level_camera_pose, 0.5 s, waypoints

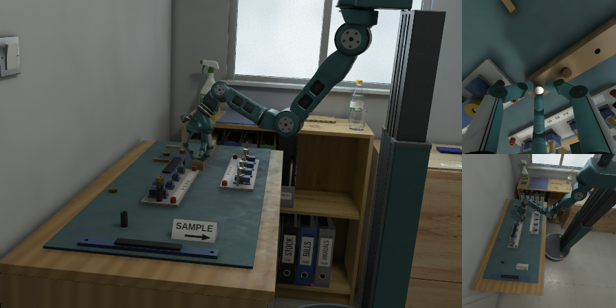R -91 502 1730, -1 100 0, 96 1 29, 23, tips 0 -20 152, 17 10 152, -17 10 152. Base. Camera 1409, 1 27 96, 100 -5 0
R477625683499600500596501529023t500500500i500500500m500500500 B500500500

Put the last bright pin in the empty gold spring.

R477626683500600500596500528010t500507498i492496497m508496497
